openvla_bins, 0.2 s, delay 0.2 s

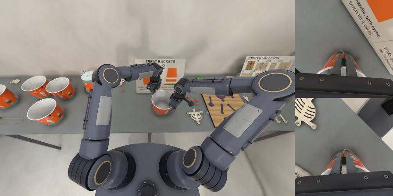R 191 68 737, 2 60 80, -69 59 -42, 10. L 47 -46 817, -2 56 83, 68 -60 42, 10. Base. Head 0 54. Camera 777, 0 -58 -81

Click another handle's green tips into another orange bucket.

130 130 127 128 128 128 0 126 127 129 128 128 128 0 128 128 128 128 128
